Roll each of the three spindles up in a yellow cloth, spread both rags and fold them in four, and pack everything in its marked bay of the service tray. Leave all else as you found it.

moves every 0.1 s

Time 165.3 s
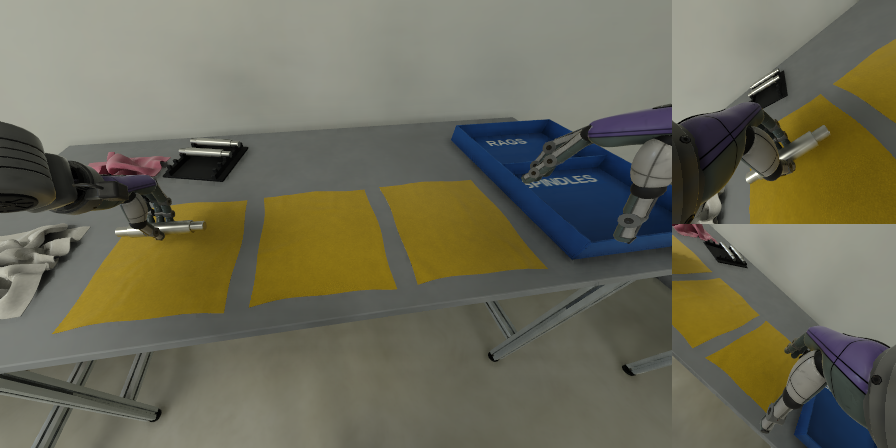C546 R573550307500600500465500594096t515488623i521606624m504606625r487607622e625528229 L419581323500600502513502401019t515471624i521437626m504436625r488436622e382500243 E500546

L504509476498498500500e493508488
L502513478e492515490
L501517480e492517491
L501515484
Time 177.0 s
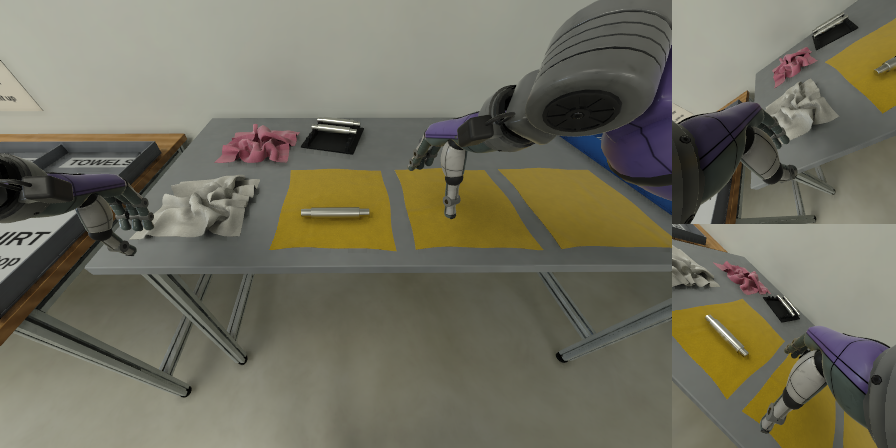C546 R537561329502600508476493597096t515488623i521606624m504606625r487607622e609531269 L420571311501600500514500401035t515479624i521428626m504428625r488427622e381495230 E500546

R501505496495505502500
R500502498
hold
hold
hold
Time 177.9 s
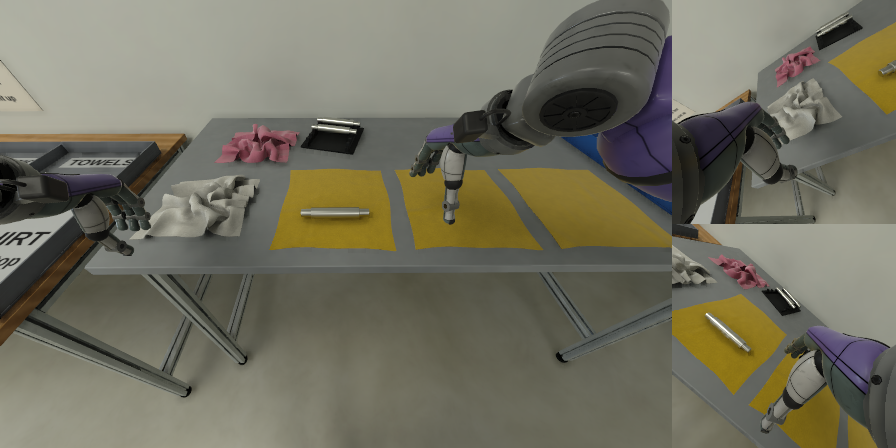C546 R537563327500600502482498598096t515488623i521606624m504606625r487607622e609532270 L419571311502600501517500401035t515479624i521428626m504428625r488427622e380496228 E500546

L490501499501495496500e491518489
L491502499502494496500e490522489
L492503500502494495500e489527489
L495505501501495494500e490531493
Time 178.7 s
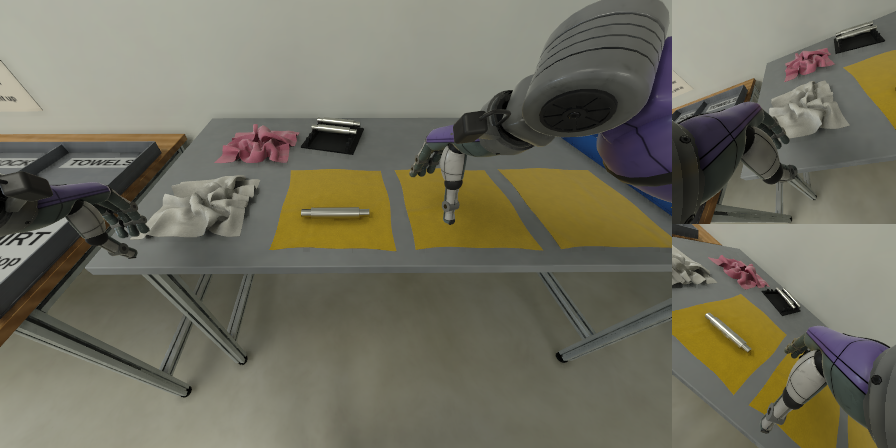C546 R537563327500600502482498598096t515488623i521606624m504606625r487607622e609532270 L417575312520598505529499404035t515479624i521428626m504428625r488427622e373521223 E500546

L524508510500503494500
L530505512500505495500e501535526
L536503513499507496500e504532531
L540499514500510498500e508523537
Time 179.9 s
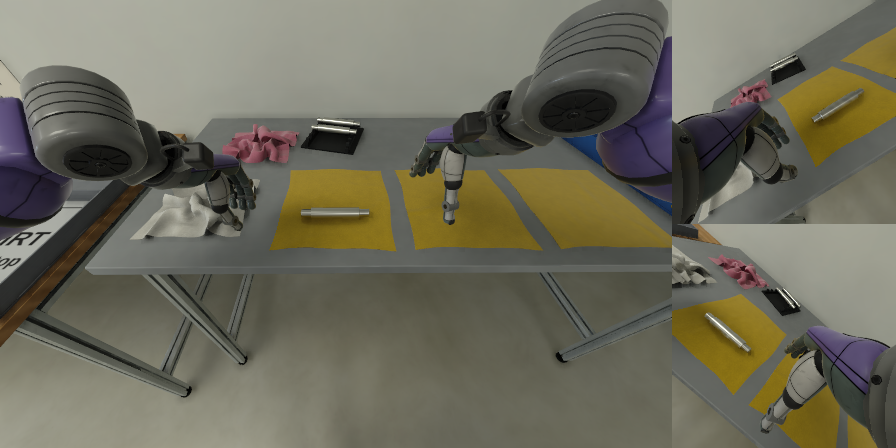C546 R537563327500600502482498598096t515488623i521606624m504606625r487607622e609532270 L459571324512599499492500400035t515479624i521428626m504428625r488427622e385536264 E500546

L516492503502506508500e514486520
L512493502502505507500e511487515
L508494501502504505500e509488510
L505496501501502503500
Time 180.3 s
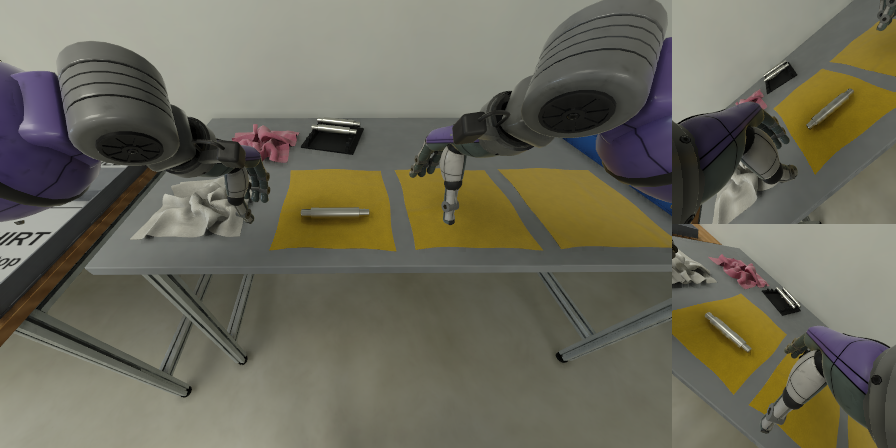C546 R537563327500600502482498598096t515488623i521606624m504606625r487607622e609532270 L464568325502600501484501401035t515479624i521428626m504428625r488427622e390530271 E500546

L503498501501501502500
hold
L500500500500500500500
hold
hold
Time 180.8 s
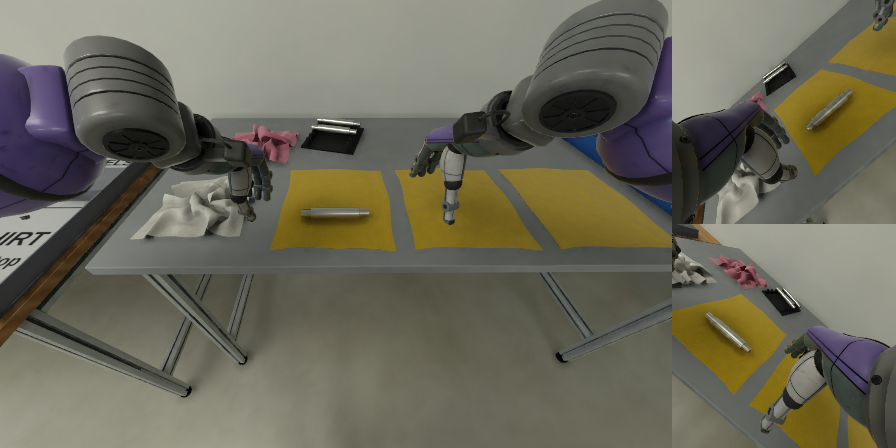C546 R537563327500600502482498598096t515488623i521606624m504606625r487607622e609532270 L465568325500600502483502401035t515479624i521428626m504428625r488427622e391529272 E500546

R498502500t500505501i500495501m500495500r500495500 L501501500t500496500i500504500m500503500r500504500
R496505501t500510501i500490501m500489500r500489500 L502503501t501492499i500505499m500501500
R493508501t500511501i500488501m500488500r500488500 L504506502t500498500i500503500m500501500r500502500
R491510502t500512500i500488500m500488500r500488500 L505508502t500495499i500503499m500501500r500501500
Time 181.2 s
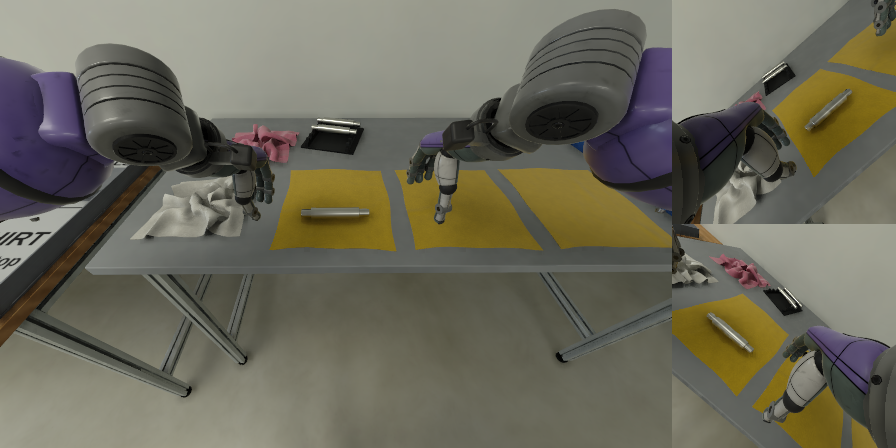C546 R535565327500600502482498598081t515499624i521594626m504595625r488595622e608533271 L466570326500600502483502401028t515474624i521432625m504430625r488431622e391530273 E500546

R490511502t500512500i500489500m500488500r500488500 L506509502t501488497i499507498m500504499
R490511502t500512500i500489500m500488500r500488500 L506509503t500499500i500501500m499500500
R491511502t500513500i500489500m500488500r500488500 L505508503t500505501i500497501m500501501
R491512502t500512500i500488500m500488500r500488500e496502505 L505508503
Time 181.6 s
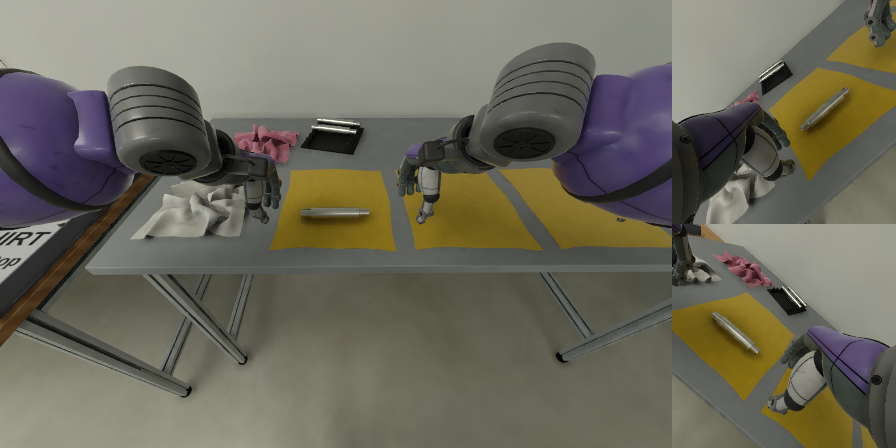C546 R531570328500600502482498598051t515514624i521580626m504580625r488580622e605535274 L468573327500600502483502401025t515472624i521433625m504431625r488431622e393532275 E500546

R490511502t500510500i500488500m500488500r500488500 L506508502
R490510502t500509500i500495500m500495500r500495500 L506508502
R490511502t500502500i500495500m500495500r500495500 L505508503
R490511502t500503500i500497500m500497500 L506509503
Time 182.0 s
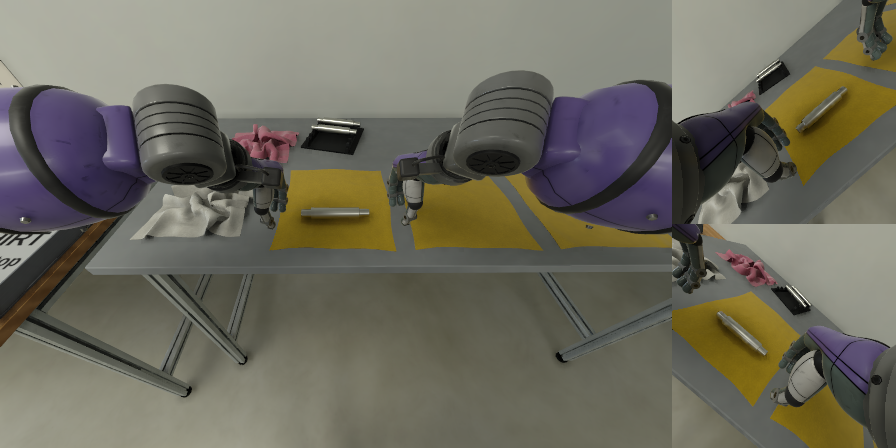C546 R527575329500600502482498598033t515522624i521570626m504571625r488571622e602536277 L471577328500600502483502401027t515475624i521432625m504432626r488431622e395534277 E500546

R490511502t500502499i500497499m500498499 L506509502
R490512501t501514497i500492498m500496499 L505508502
R491512501t500501500i500499500m500499500 L505508502
R492512501t500508498i500495499m500497499 L505509502
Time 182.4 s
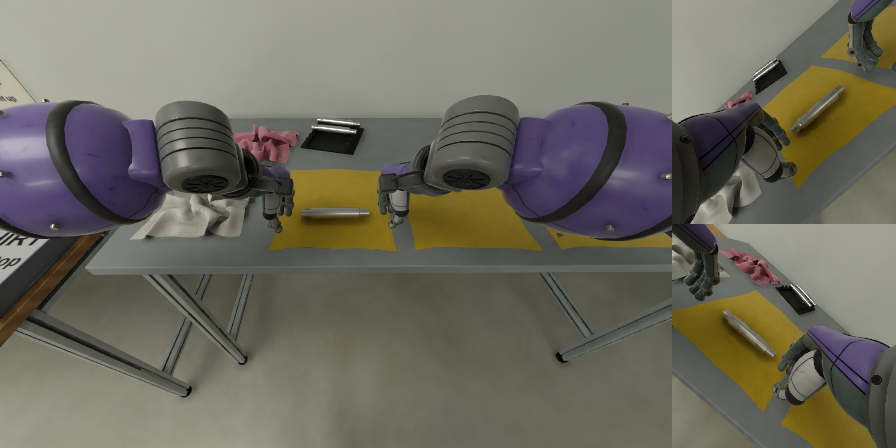C546 R523579329500600502482498598020t516530623i521565624m504567625r488569622e599539279 L473580329500600502483502401027t515475624i521432625m504432626r488431622e397536278 E500546

R493512501t499495502i500504501m500501501 L505510502
R493512501 L504511502
R494512501i500504501 L503511502
R495514501t500498500 L503512501
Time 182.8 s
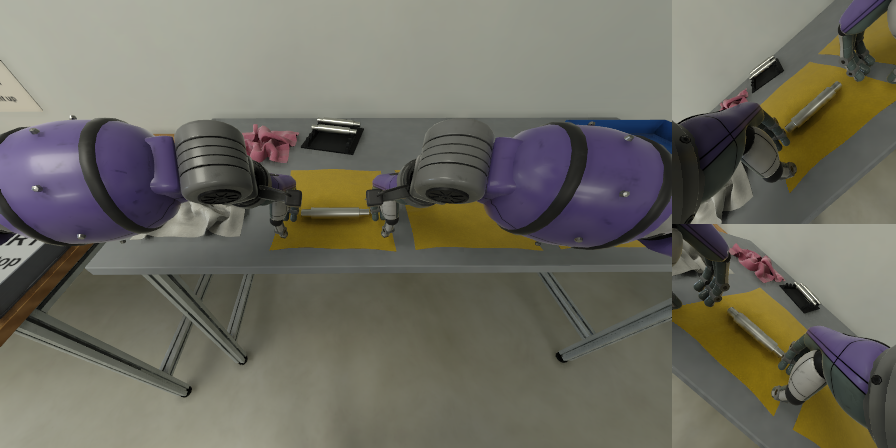C546 R520585330500600502482498598027t515526625i521568625m504568626r488569622e597542281 L475585330500600502483502401027t515475624i521432625m504432626r488431622e398538279 E500546

R497514501 L503513501e501503501
R498514500 L502514500
R499511500 L500511500
R499508500 L500508500
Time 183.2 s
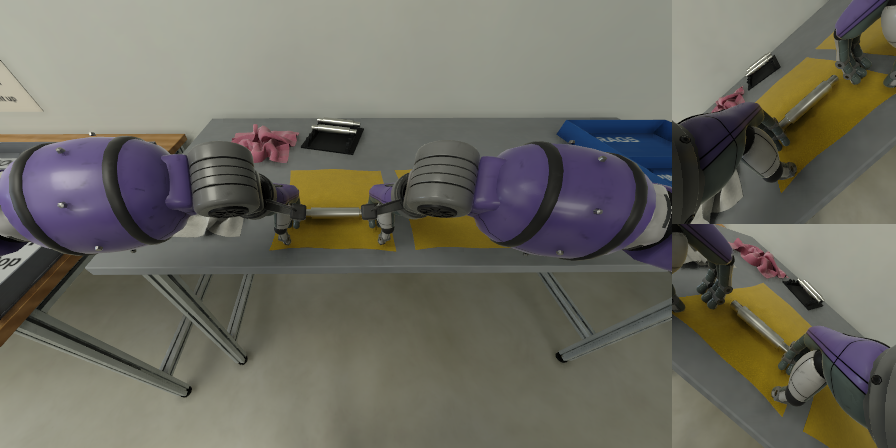C546 R519590330500600502482498598028t515525624i521568625m504568626r488569622e596545281 L475590330500600502483502401027t515475624i521432625m504432626r488431622e399540280 E500546

R500504500 L500504500
R500502500
hold
hold
R500501500 L500502500
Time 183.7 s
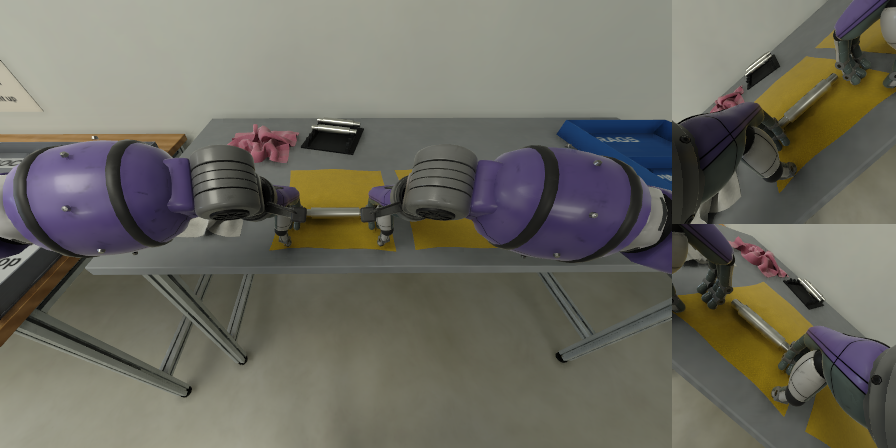C546 R519591330500600502482498598028t515525624i521568625m504568626r488569622e596546281 L475591330500600502483502401027t515475624i521432625m504432626r488431622e399541280 E500546

R500502500 L500503500
R500503500 L500503500
R500503500 L500502500
L500502500
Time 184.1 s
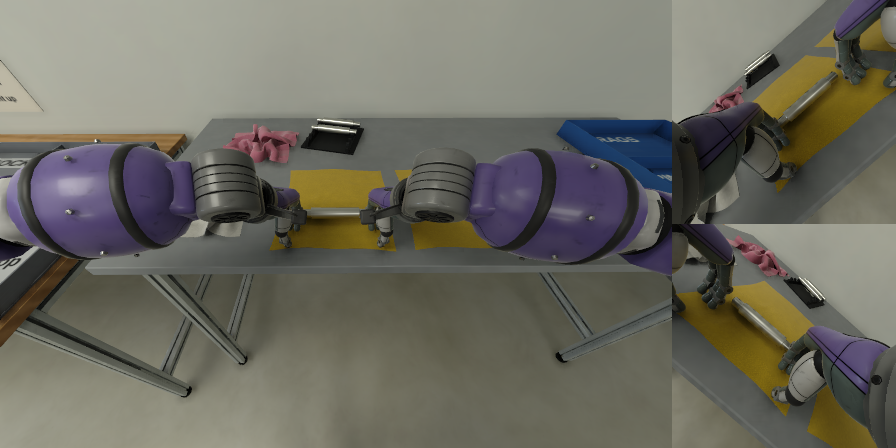C546 R519592330500600502482498598028t515525624i521568625m504568626r488569622e596546280 L475592330500600502483502401027t515475624i521432625m504432626r488431622e399541280 E500546

hold
hold
hold
R500501500 L500501500
R500502500
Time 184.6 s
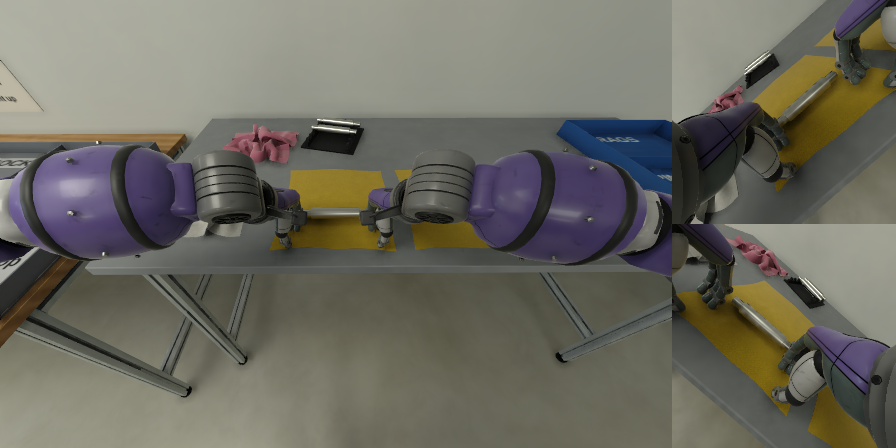C546 R519592330500600502482498598028t515525624i521568625m504568626r488569622e596546281 L475592330500600502483502401027t515475624i521432625m504432626r488431622e399541280 E500546

L500502500
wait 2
R500501501t500505500i500495500m500494500r500495500 L500501501t500496500i500505500m500506499r500505500
R500501502 L500501502
R500501503i500495500m500494500r500495500 L500502503t500496500i500505500m500505500r500505500
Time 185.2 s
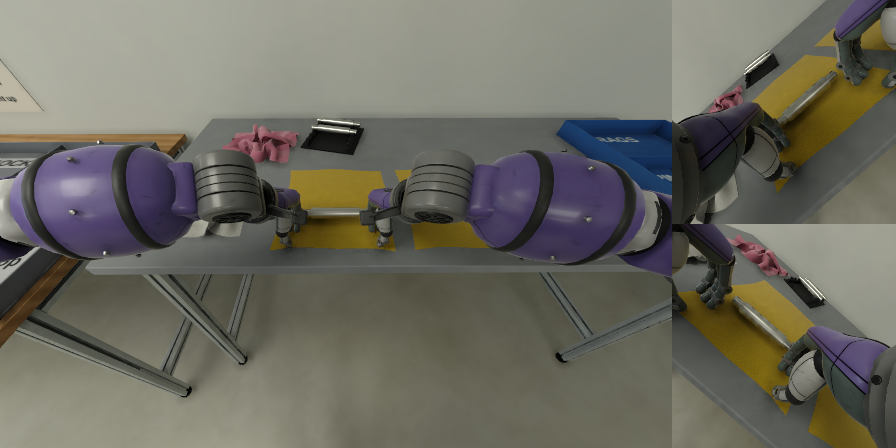C546 R519592330500600502482498598021t515528624i521565625m504564626r488566622e596547281 L475592330500600502483502401021t515472624i521436625m504437625r488435622e399542280 E500546

R500501503t500504500i500495500m500494500r500495500 L500502503t500496500i500505500m500504500r500505500
R500501503t500504500i500495500m500494500r500495500 L500501503i500505500m500504500r500505500
R500501503t500504500i500494500m500494500r500495500e500497501 L500501503t500497500i500505500m500505500r500505500
R500501503t500504500i500494500m500494499r500495500 L500502503t500496500i500505500m500504500r500505500
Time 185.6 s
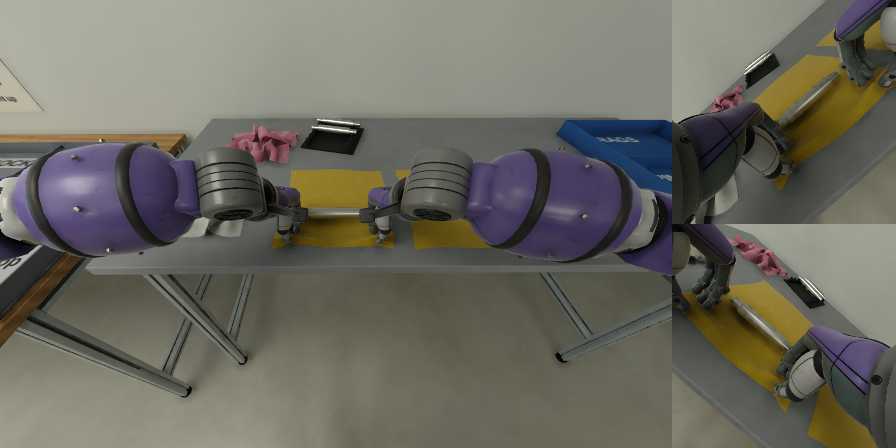C546 R519592331500600502482498598012t515532624i521560626m504558626r488560622e596546281 L475592331500600501483501401013t515469624i521441626m504441625r488440622e400542280 E500546

R500501503t500504500i500494500m500494500r500495500 Lt500496500i500505500m500505500r500505500
R500501503t500504500i500494500m500494500r500494500 L500501502t500496500i500506500m500505500r500505500
R500501503t500505500i500494499m500495500r500494500 L500502503t500496500i500506500m500505500r500505500
Rt500505500i500493499m500495500r500494500 Lt500496500i500506499m500505500r500505500
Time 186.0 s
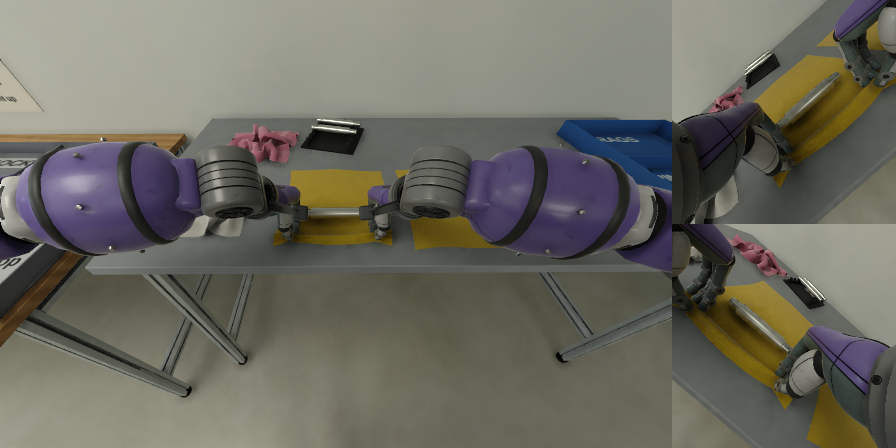C546 R519592333500600502482498598000t515537624i521552626m504550626r488553622e595546281 L475592332500600502483502401003t515466624i521447626m504447625r488447622e400542280 E500546

Rt500505500r500494500 Lt500495500i500506498m500505500r500506500
Rt500506500 Lt500499500m500505500
Rt501509497i499495498m500496498 Lt501487496i499509497m500503498
Rt502523491i498487495m501492496 Lt503474489i498516493m500506496
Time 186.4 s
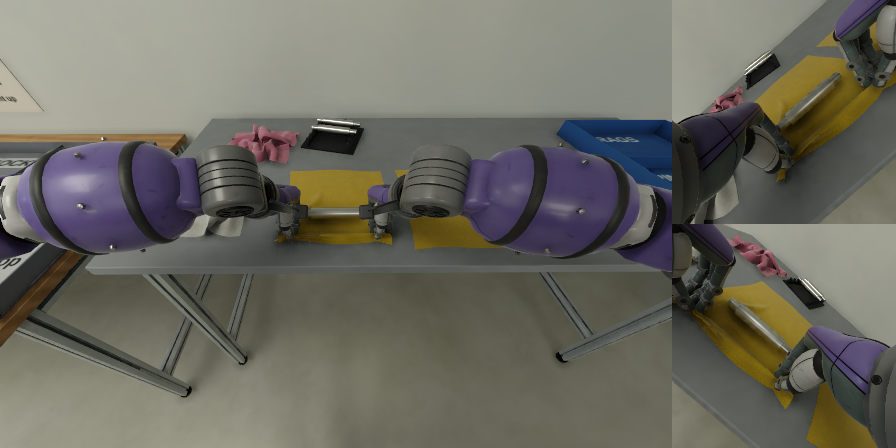C546 R519592333500600502482498598000t515538626i521551626m504549627r487547622e595546281 L475592333500600502483502401000t515463625i522451625m504452625r488452622e400542281 E500546

Rt504535482i497479490m501489493 Lt505465482i497521489m501508494
Rt505537480i498477489m501488493
L499501500t505467483i498521489
hold
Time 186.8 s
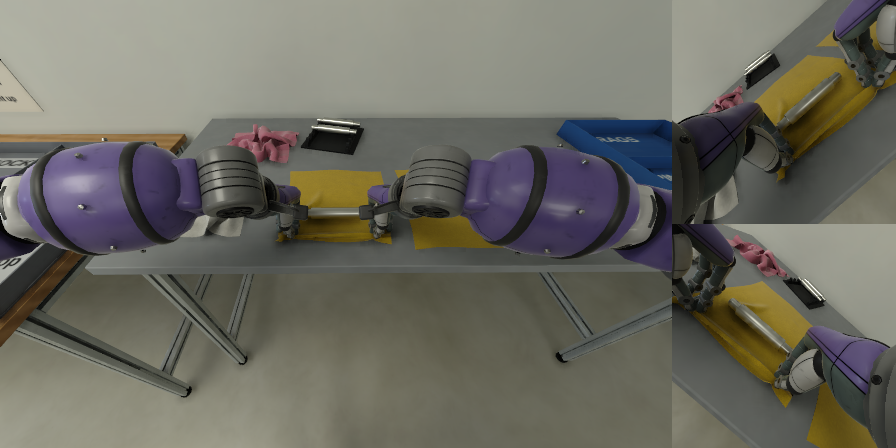C546 R519592333500600502482498598000t515540625i521550626m506548626r488547622e595546281 L475592332500600502483502401000t515461624i521451625m508451625r488453622e400542280 E500546

Rt504536481
R501501500
hold
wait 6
R501498501 L500498501
